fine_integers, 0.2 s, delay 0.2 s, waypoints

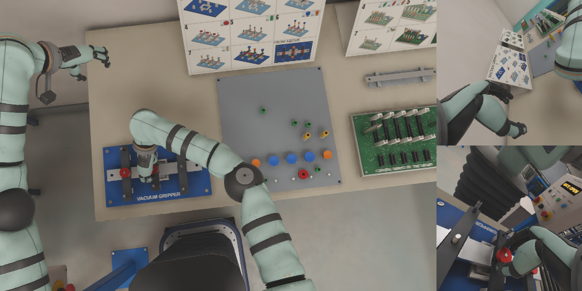R 434 59 60, 1 -1 -100, -90 44 -1, 25, tips 13 19 105, 21 57 106, 5 57 106. L 662 124 296, 0 0 -100, -49 87 0, 50, tips 13 -8 105, 20 -71 106, 5 -71 106. Base. Camera 308 -125 1042, 17 -2 -99, -15 -99 0
43440,5859,5998,-16612,26643,-114,2512,1255,1918,10471,2055,5701,10560,524,5680,10551,66226,12387,29564,-7927,30372,-23,4999,1263,-806,10463,2034,-7063,10551,541,-7068,10565,0,0,0

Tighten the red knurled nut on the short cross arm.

43386,5696,5950,-4830,31051,-150,886,1413,3463,10023,1923,4915,10325,529,5070,10232,66204,12348,29578,-7911,30399,58,5002,1267,-783,10464,2032,-7118,10550,539,-7121,10566,0,0,0
